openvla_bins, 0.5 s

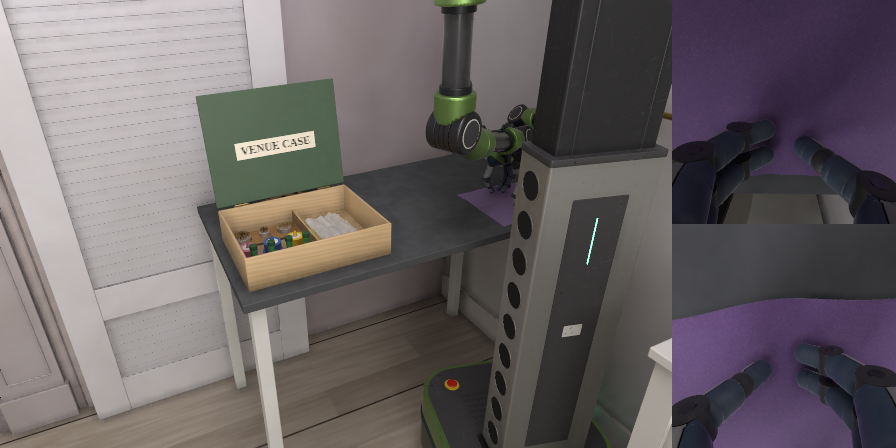R 539 -121 1680, 4 89 46, 94 -19 28, 18, tips 0 -19 146, 12 17 147, -12 17 147. L 592 -54 1545, 4 89 46, 94 -19 28, 15, tips 0 17 146, 12 -16 147, -12 -15 147. Base. Camera 715, -4 -88 -46

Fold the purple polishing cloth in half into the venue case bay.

128 128 128 128 128 128 27 128 129 127 128 127 128 128 127 128 128 128 128 129 127 129 27 128 128 128 128 128 128 128 129 128 128 128 128
